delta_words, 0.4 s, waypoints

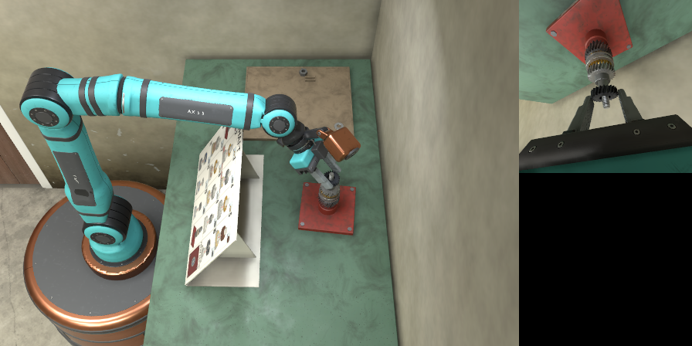R 140 1231 810, 59 75 -30, 45 0 89, 44. Base. Camera 1399, -3 83 56, 100 4 0

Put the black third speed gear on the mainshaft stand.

R down 11 tipaway 0 close 10 B500500500
